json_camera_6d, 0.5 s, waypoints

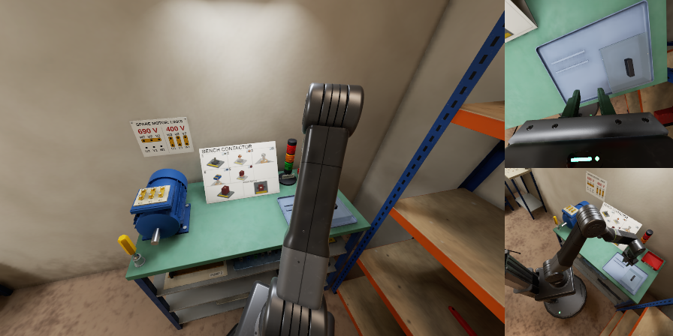R 293 108 830, -1 81 58, 100 3 -3, 32. Base. Camera 739, 0 -81 -59
{"arm": {"position": [0.293, 0.108, 0.830], "rotation": [0.047, -0.583, 0.811, 0.999, 0.034, -0.033], "gripper": 0.032}, "base": [0.000, 0.000, 0.000]}

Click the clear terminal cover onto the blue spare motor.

{"arm": {"position": [0.411, 0.154, 0.884], "rotation": [-0.207, -0.576, 0.791, 0.978, -0.120, 0.169], "gripper": 0.032}, "base": [0.000, 0.000, 0.000]}
